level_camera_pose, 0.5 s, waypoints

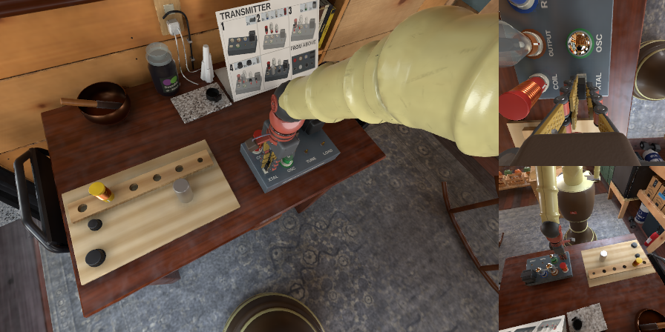R 121 619 316, 1 100 -1, 48 -1 -88, 12. Camera 707, 9 89 44, 100 -10 0
R530655329501600499548499412012

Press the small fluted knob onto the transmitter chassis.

R530654329500600499548499412027
